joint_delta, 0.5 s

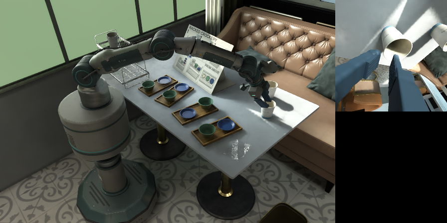R joints 48 64 47 19 42 15, 645 -609 871, 47 -20 -86, 86 31 40, 22. Torso joints 120. Base. Camera -389 -1217 1717, 46 64 -62, 78 -63 -7

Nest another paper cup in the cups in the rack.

R497550463503488497485
